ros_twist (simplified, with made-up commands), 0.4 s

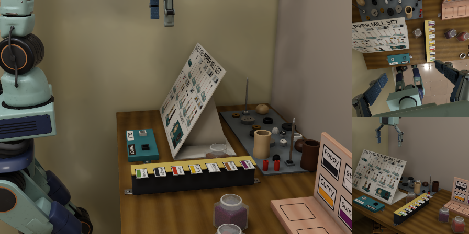R 413 -126 433, 0 0 -100, 0 -100 0, 138. Base. Camera 116 -1242 599, 27 89 -36, 96 -29 -1

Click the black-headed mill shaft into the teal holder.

twist: {linear: {x: 0.000, y: 0.000, z: 0.000}, angular: {x: 0.00, y: 0.00, z: 0.00}}
gripper: {position: 0.138}
cmd_vel: {linear: {x: 0.143, y: 0.124}, angular: {z: -0.276}}
